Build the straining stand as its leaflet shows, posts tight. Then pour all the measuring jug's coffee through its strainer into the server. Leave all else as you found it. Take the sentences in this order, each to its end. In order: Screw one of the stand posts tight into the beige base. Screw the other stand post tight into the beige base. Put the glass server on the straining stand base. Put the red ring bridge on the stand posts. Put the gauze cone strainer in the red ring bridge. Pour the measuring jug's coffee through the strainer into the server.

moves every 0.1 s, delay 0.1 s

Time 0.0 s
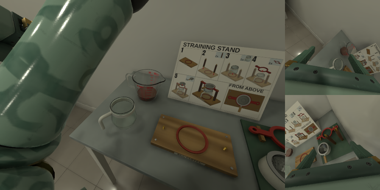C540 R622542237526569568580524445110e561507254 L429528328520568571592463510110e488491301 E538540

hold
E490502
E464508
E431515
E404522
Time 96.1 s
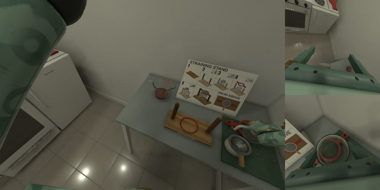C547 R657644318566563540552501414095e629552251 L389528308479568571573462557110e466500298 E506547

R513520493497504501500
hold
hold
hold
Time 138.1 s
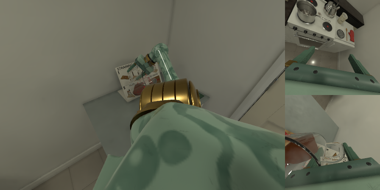C541 R478594403430571506429430504066e538589340 L403530133427568489453463580110e424502207 E423541

R505493499500500502500
R505493498501500502500
R505493498501500502500
R505493498500500503500
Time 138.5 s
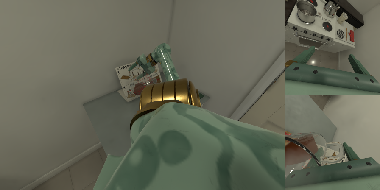C541 R479593403427568506432427504066e539589339 L403530133427568489453463580110e423502207 E423541

R505493499500500503500
R505493499501500503500
R504493498501500503500
R504493498500500503500
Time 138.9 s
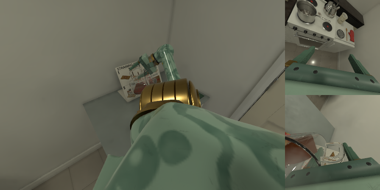C541 R481591403423564507436423503066e539590338 L403530133427568489453463580110e423502207 E423541

R505493498500500503500
R506494499501500502500
R506494499501500502500
R505493498500500503500
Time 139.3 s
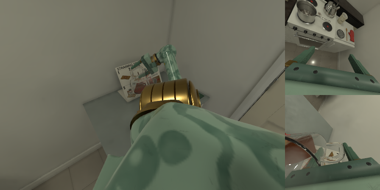C541 R483589402421560507440420503066e539591337 L403530133427568489453463580110e423502207 E423541

R505493498500500503500
R505494498501500503500
R505494499501500503500
R506493498500500504500
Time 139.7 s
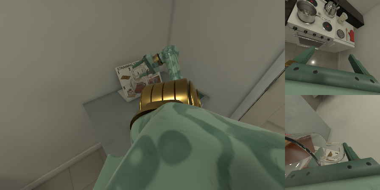C541 R484588402418557507443418503066e540592336 L403530133427568489453463580110e423502207 E423541

R507493498500500504500
R507494498501500504500
R507493499501500505500
R508492498501500505500
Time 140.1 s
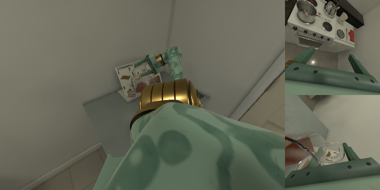C541 R487586402414551507449414502066e540592335 L403530133427568489453463580110e423502207 E423541

R509491498501500506500
R511491498501500506500e499503498
R512491498500500507500e499503498
R512491498501500507500e501502497
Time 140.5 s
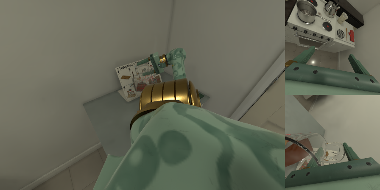C541 R490584402411544507456410502066e541593334 L403530133427568489453463580110e423502207 E423541

R513491498501500508500
R515490498501500509500
R516491497501500509500
R515491497501500509500
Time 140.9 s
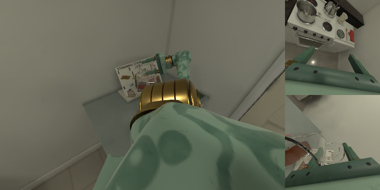C541 R496581401406532508468405501066e541594332 L403530133427568489453463580110e424502207 E423541

R516491498501500510500
R516492498501500510500
R513494498501500508500
R509495498501500505500
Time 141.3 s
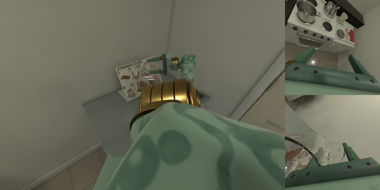C541 R502578401402520508480402500066e543594331 L403530133427568489453463580110e424502207 E423541

R505495498501500503500
hold
hold
hold
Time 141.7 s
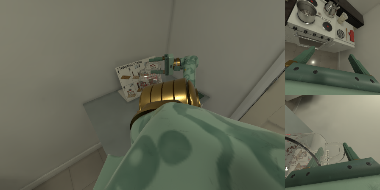C541 R504578401402517508483401500066e544594330 L403530133427568489453463580110e424502207 E423541

R500498499500500502500
hold
hold
R500497499
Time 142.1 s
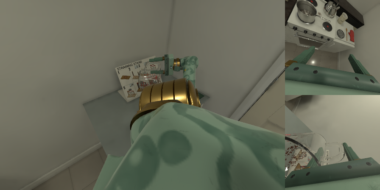C541 R504578401402516508484401500066e544594330 L403530133427568489453463580110e424502207 E423541

hold
hold
R500497499
hold
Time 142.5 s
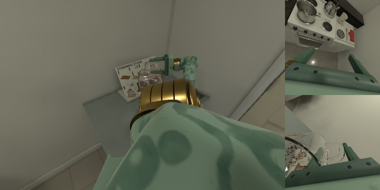C541 R504578401402516508484401500066e544594330 L403530133427568489453463580110e424502207 E423541

R500496499
hold
hold
hold
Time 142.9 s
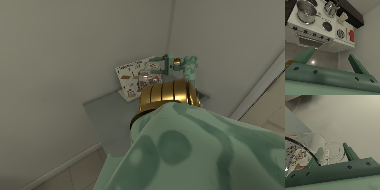C541 R504577401402516508484401500066e544594330 L403530133427568489453463580110e424502207 E423541

R489501499500500494500
R476505500499499487500e494499506
R466508502498499481500e492496510
R461510503498500478500e493493513
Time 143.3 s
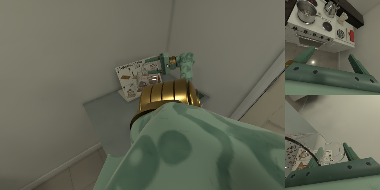C541 R497580401405529507471404501066e543594331 L403530133427568489453463580110e423502207 E423541

R461512502498500476500e495490514
R464515501498500475500e496487516
R468519501498500475500
R472521502498500475500
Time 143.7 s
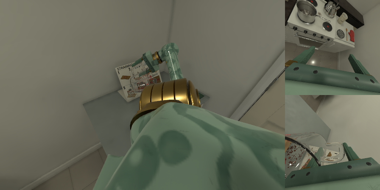C541 R482587402421561506439421503066e540590337 L403530133427568489453463580110e424502207 E423541

R473522501498500475500
R474523501498500475500
R474526498500497476500e486478522
R472528496502494478500e481481521
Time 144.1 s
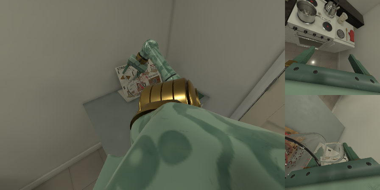C541 R471597403447585504415447505066e538582346 L403530133427568489453463580110e423502207 E423541

R470533493504491481500e479487517
R470536491506488483500e478491514
R469537490506486484500e475491513
R469536489506485484500e470491513
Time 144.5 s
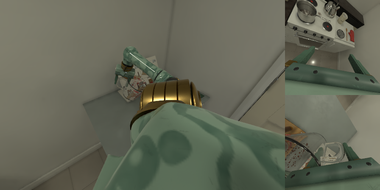C541 R458612400469595504406470488066e530577352 L403530133427568489453463580110e424502207 E423541

R469536488506485484500e463494512
R469535488506485483500e456502506
R468533487504486483500e447509500
R466531486503485484500
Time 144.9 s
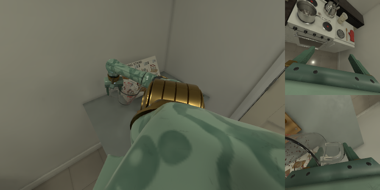C541 R446627396486599506406488468066e516577355 L403530133427568489453463580110e424502207 E423541

R464531484502484483500
R465530483503484483500
R469528482502489485500
R477527483501494489500
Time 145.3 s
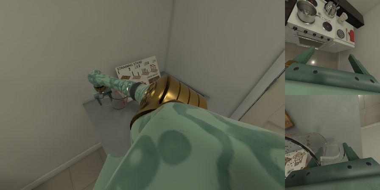C541 R429642389507599509417511445066e492582350 L403530133427568489453463580110e424502207 E423541

R487526488501497493500
R496524494
R501516498
R502510499
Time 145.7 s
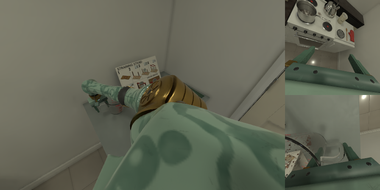C541 R424654386512599509420515442066e479584344 L403530133427568489453463580110e424502207 E423541

R502506499
R501505498
R500503498
hold
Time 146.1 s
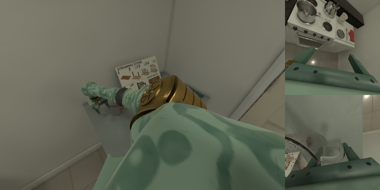C541 R424657386515598511421519442066e476584343 L403530133427568489453463580110e424503207 E423541

hold
hold
R500497500500500501500
hold
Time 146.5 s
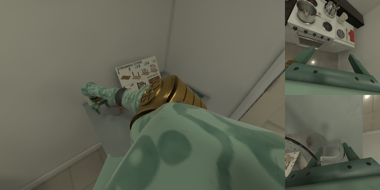C541 R424657386515598511421519442066e475584342 L403530133427568489453463580110e424503207 E423541

R500497500
hold
hold
R500497499500500501500
